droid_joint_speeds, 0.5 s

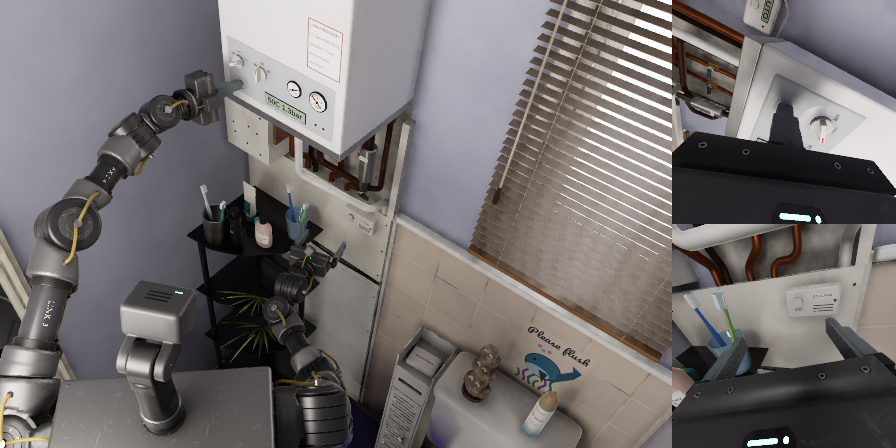R joints 33 8 -30 68 53 -24 5, 756 -349 1099, 85 -52 -6, -51 -85 7, 110. L joints 120 -6 -125 34 4 19 -121, 797 -123 1612, 64 -76 -9, 21 6 98, 0. Torso joints 915. Camera -424 -175 2448, 67 -12 -73, -11 -99 6

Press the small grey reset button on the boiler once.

[0.01, 0.00, 0.01, -0.03, -0.02, 0.01, 0.02, 0.00, -0.10, -0.14, 0.00, -0.33, -0.01, 0.17, -0.01, 1.00, 0.000]
